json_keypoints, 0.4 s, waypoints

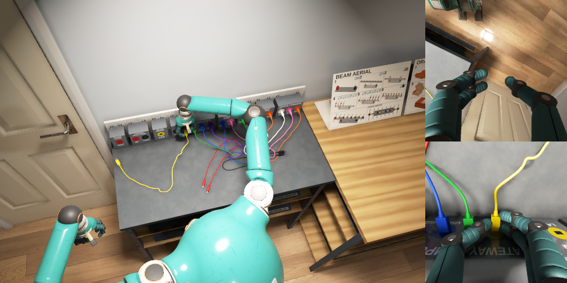R 579 -257 72, 5 2 -100, 35 94 3, 9, tips 0 -14 144, 12 13 146, -12 11 146. L 380 330 148, 0 -1 -100, 1 100 -1, 28, tips 0 23 145, 12 -22 146, -12 -22 146. Base. Camera -154 212 1384, 39 -35 -85, -64 -77 2
{"right": {"points": [573.2, -259.3, 191.4, 573.7, -270.9, 71.1, 583.7, -243.8, 72.0], "thumb": [0.0, -14.2, 144.5], "index": [11.5, 12.6, 146.3], "middle": [-11.5, 11.0, 146.3]}, "left": {"points": [379.3, 330.8, 267.5, 380.0, 353.5, 147.3, 379.7, 305.7, 147.8], "thumb": [0.0, 23.1, 145.4], "index": [11.5, -21.8, 146.3], "middle": [-11.5, -21.5, 146.2]}, "base": [0.0, 0.0, 0.000]}

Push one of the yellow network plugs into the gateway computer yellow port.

{"right": {"points": [582.8, -263.9, 191.5, 585.8, -271.4, 71.3, 592.7, -252.7, 72.0], "thumb": [0.0, 8.2, 133.1], "index": [11.5, -7.4, 137.3], "middle": [-11.5, -6.3, 138.4]}, "left": {"points": [380.6, 330.5, 267.3, 381.2, 353.0, 147.0, 380.9, 305.5, 147.5], "thumb": [0.0, 23.5, 145.0], "index": [11.5, -22.4, 146.5], "middle": [-11.5, -22.3, 146.3]}, "base": [0.1, 0.0, 0.000]}
